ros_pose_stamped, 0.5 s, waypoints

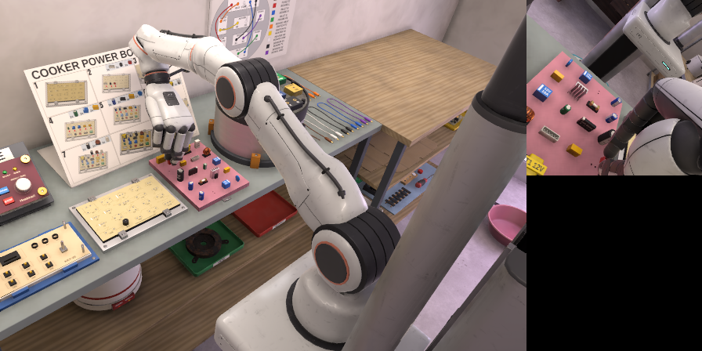R 651 -46 48, -3 17 -98, -100 6 5, 0, tips 21 54 177, 23 79 178, 9 63 98, -14 58 87, -30 57 79. Base. Camera -111 488 780, 49 -60 -64, -69 -71 15
pose: {position: {x: 0.6505, y: -0.0464, z: 0.0478}, orientation: {x: -0.681, y: 0.727, z: 0.075, w: 0.047}}
gripper: {position: 0.0000}
thumb: {thumb_x: 0.0214, thumb_y: 0.0543, thumb_z: 0.1769}
index: {index_x: 0.0234, index_y: 0.0790, index_z: 0.1785}
middle: {middle_x: 0.0093, middle_y: 0.0625, middle_z: 0.0975}
ring: {ring_x: -0.0139, ring_y: 0.0584, ring_z: 0.0869}
little: {little_x: -0.0304, little_y: 0.0570, little_z: 0.0787}
base: {forward: 0.0000, left: 0.0000, turn_left: 0.000}

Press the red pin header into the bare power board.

pose: {position: {x: 0.6270, y: -0.0101, z: 0.0712}, orientation: {x: -0.681, y: 0.727, z: 0.071, w: 0.046}}
thumb: {thumb_x: 0.0221, thumb_y: 0.0590, thumb_z: 0.1757}
index: {index_x: 0.0237, index_y: 0.0755, index_z: 0.1769}
middle: {middle_x: 0.0093, middle_y: 0.0625, middle_z: 0.0974}
ring: {ring_x: -0.0140, ring_y: 0.0586, ring_z: 0.0866}
little: {little_x: -0.0294, little_y: 0.0564, little_z: 0.0793}
